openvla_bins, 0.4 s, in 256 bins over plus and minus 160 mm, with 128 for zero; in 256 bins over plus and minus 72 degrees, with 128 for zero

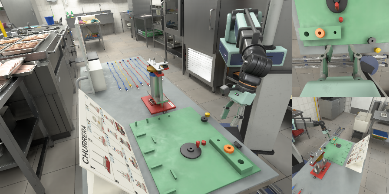R 337 91 723, -27 89 36, -31 -44 84, 47. Base. Camera 568, -9 -87 -49

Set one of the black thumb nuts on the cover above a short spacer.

146 153 114 127 126 131 126 128 128 128
